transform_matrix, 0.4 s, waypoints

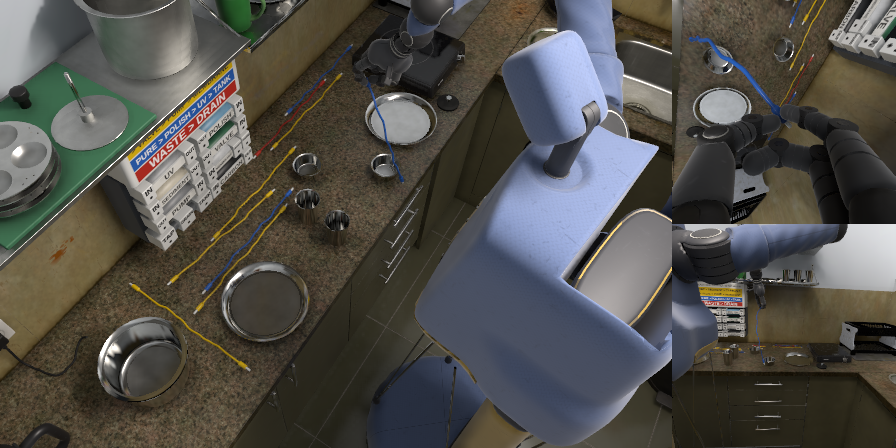R 648 -249 437, 52 -4 -85, 74 52 43, 0, tips 0 -16 171, 15 4 173, -15 -26 119. Base. Camera -76 688 1502, 37 -41 -83, -74 -67 0
matrix: -0.428 0.737 0.524 0.648 0.853 0.521 -0.036 -0.249 -0.300 0.431 -0.851 0.437; gripper: 0.000; thumb: 0.000 -0.016 0.171; index: 0.015 0.004 0.173; middle: -0.015 -0.026 0.119
base: 0.000 0.000 0.000

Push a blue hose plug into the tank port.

matrix: -0.428 0.737 0.523 0.647 0.853 0.521 -0.037 -0.247 -0.300 0.431 -0.851 0.437; thumb: 0.000 -0.008 0.168; index: 0.015 -0.006 0.169
